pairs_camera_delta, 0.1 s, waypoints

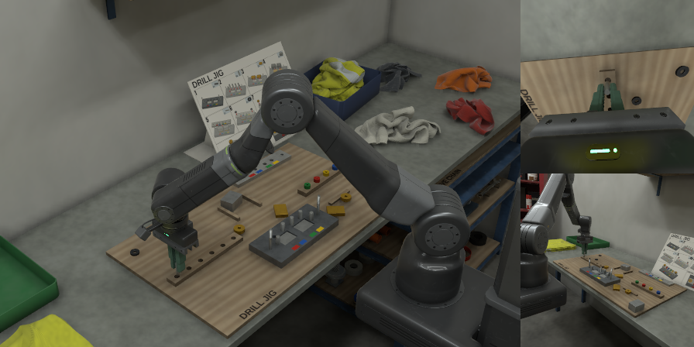R -199 220 1672, 1 83 55, -75 -36 56, 10. Base. Camera 1163, 0 -84 -55

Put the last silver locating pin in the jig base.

position x=+49 y=-39 z=+10 rotation rx=+0.0 ry=+0.3 rz=+0.5 grip=-10 | base forward=+0 left=+0 turn_left=+0.0
